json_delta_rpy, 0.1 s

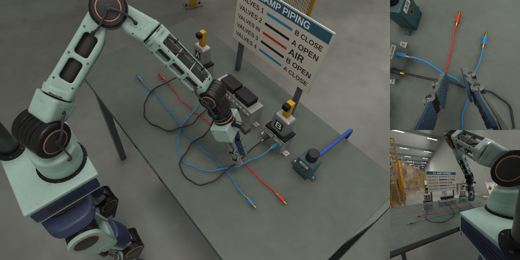R 529 -264 111, 20 -36 -91, -88 -48 0, 30. Base. Camera 79 -606 1008, 35 47 -81, 80 -59 0

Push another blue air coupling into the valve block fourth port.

{"arm": {"position": {"x": -7.5, "y": -12.1, "z": -1.3}, "rotation": {"roll": 0.1, "pitch": -0.1, "yaw": -3.7}}}
